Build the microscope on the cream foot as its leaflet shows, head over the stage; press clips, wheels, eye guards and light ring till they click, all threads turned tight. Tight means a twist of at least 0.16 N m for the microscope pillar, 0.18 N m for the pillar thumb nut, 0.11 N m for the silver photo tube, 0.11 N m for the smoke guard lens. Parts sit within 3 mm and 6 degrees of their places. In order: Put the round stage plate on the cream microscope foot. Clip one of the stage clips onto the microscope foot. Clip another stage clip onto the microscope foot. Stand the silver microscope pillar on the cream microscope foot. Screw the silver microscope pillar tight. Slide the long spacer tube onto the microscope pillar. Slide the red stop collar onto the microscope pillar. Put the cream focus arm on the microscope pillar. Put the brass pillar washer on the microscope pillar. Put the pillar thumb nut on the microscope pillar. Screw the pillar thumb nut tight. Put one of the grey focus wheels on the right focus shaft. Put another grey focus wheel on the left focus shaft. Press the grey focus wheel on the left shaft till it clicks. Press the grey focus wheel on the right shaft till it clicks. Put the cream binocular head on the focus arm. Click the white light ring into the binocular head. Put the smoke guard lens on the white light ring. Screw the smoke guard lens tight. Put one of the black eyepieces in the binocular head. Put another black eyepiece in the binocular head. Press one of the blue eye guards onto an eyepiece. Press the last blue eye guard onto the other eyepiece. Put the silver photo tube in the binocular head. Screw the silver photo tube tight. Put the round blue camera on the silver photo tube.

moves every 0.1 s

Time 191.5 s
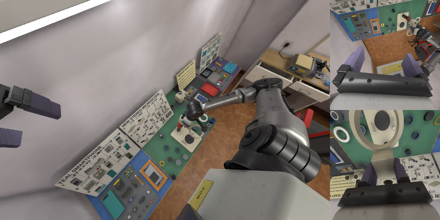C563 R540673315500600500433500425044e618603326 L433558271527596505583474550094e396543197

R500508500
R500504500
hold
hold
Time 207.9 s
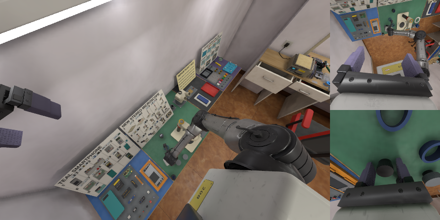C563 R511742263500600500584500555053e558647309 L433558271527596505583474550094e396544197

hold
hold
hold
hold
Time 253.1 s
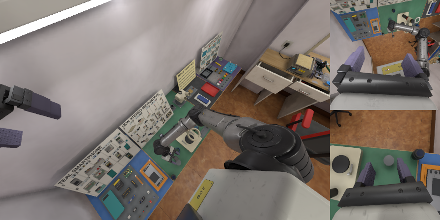C563 R522719262565568466455497410057e551643314 L433558271527596505583474550094e396544197

R504535492504500501500
R504519495
R502507498
hold
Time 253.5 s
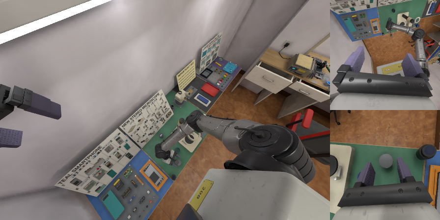C563 R524729260565569468456500410057e549647308 L433558272527596505583474550094e396544197

hold
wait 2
R502503499
R505506497
R509511495
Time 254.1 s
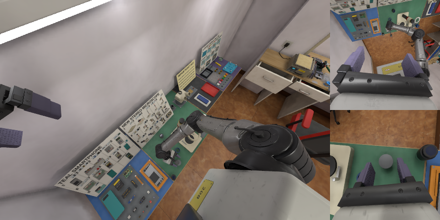C563 R525731259565569468455500410057e549647307 L433558272527596505583474550094e396544197

R511514494
R513516493
R513514493
R510510495
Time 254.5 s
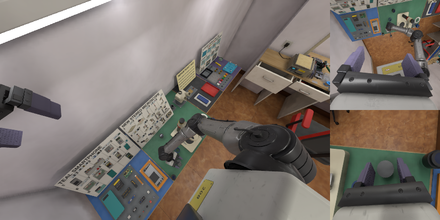C563 R530737256565569468455500410057e551650304 L433558271527596505583474550094e396544197

R505506497
R502503499
hold
hold
R500500500500500501470
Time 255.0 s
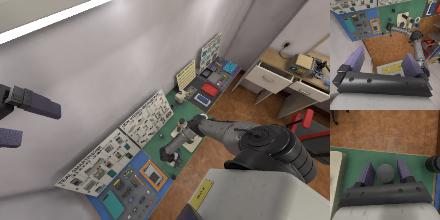C563 R531738256565569468456500410057e551650303 L433558272527596505583474550094e396544197

hold
hold
hold
hold
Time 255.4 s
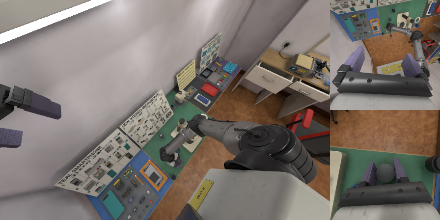C563 R531738256564570468456500410041e552650303 L433558272527596505583474550094e396544197

hold
hold
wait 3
R500494501
R500485502501501500500
